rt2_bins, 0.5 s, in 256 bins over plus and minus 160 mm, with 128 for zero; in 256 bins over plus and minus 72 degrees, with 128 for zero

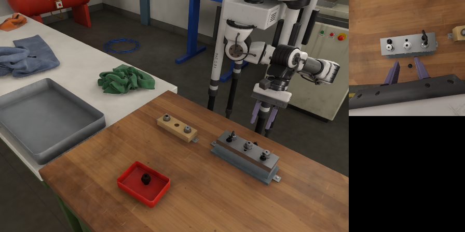R 561 274 134, 41 4 -91, 11 -99 0, 40. Base. Camera 1251 453 679, -61 -48 -63, -63 77 2

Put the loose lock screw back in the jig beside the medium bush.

0 117 127 82 128 127 118 162 128 128 128
